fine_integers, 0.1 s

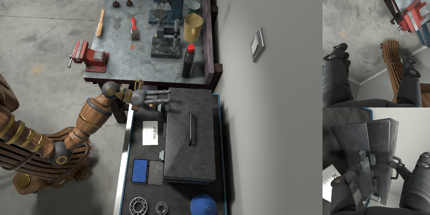R 612 -533 152, 61 -69 -39, 28 -28 92, 62, tips 0 -41 145, 23 100 131, 0 38 146, -23 103 129. L 435 370 337, 0 0 -100, 0 -100 0, 126, tips 0 76 145, 23 -74 147, 0 -74 147, -23 -74 147. Camera 333 -849 1004, 29 33 -90, 75 -66 0
61176,-53269,15165,18636,7301,4508,6200,0,-4131,14484,2303,10010,13143,0,3838,14608,-2303,10261,12908,43497,37022,33747,31409,2,1,12610,0,7575,14485,2303,-7410,14652,0,-7410,14652,-2303,-7410,14652

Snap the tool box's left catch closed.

61801,-53926,15893,19980,7952,3916,6071,0,-4074,14481,2303,10210,12943,0,3738,14608,-2303,10306,12940,43505,36979,33759,31413,7,0,12610,0,7576,14485,2303,-7410,14652,0,-7410,14652,-2303,-7410,14652
